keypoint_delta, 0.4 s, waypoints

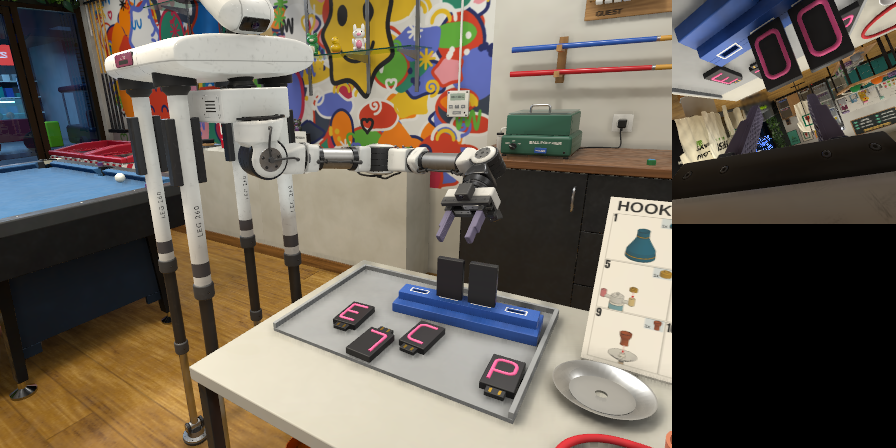R 238 303 847, -50 54 -67, 72 -16 -67, 56. Base. Camera 477, -1 30 95, 100 4 0

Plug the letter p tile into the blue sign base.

R502479465509531536455490514 B500500500
